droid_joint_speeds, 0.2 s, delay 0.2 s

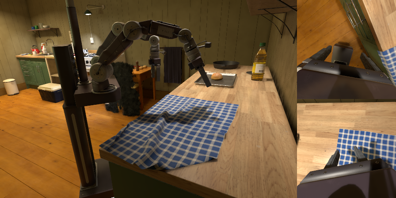R joints 27 38 67 0 47 0, 576 -447 1041, 41 -21 -89, -45 -89 0, 55. L joints -27 33 84 0 63 27, 438 -4 984, 0 0 -100, 0 -100 0, 110. Torso joints 639. Camera 52 -1214 1297, 24 90 -35, 96 -28 -5

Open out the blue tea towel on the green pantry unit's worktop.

[0.29, -0.32, 0.49, 0.07, 0.05, -0.21, 0.53, 0.00, -0.02, 0.02, 0.00, -0.01, 0.00, 0.00, 0.000]
